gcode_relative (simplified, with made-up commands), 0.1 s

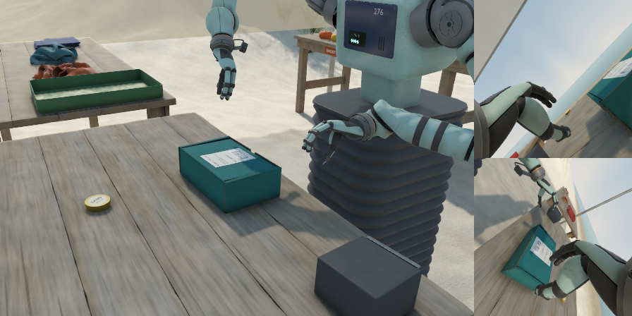R 465 -119 192, 26 2 -97, 18 98 7, 50, tips 13 8 104, 18 71 105, 3 71 105. L 397 198 127, 73 6 -68, -68 -4 -73, 49, tips 12 -9 104, 18 -71 105, 4 -71 105. Base. Camera 951 876 505, -43 -80 -41, -88 47 1

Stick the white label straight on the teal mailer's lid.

M2
